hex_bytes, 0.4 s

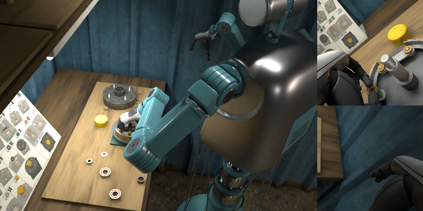R 253 709 1299, 0 100 0, -65 0 76, 96, tips 15 -12 123, 21 106 124, 4 106 125. L -58 881 893, 0 100 0, 100 0 6, 4, tips 18 -33 107, 19 -58 108, 7 -45 66. Base. Camera 962, 5 63 77, 100 -7 0

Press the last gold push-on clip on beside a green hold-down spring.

8008008008008008000008008008008008008008008008007ED7FF844800800800FEA800800800800800800800800800800800800
